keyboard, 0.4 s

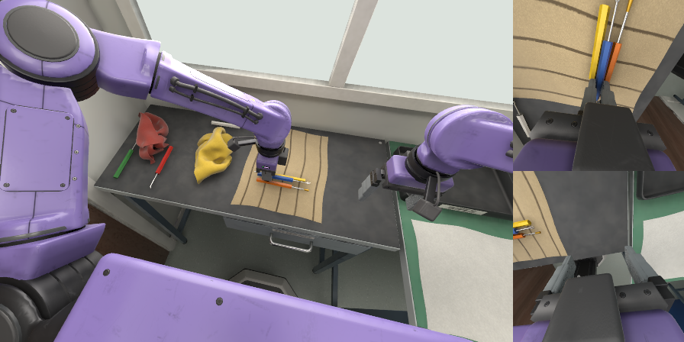R 292 436 200, 0 100 0, 98 0 -22, 94. L 32 528 320, 0 100 0, -21 0 -98, 12. Base. Head 12 58. Camera 1358, 0 85 53, 100 0 0

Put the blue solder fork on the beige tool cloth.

L> e1 z15
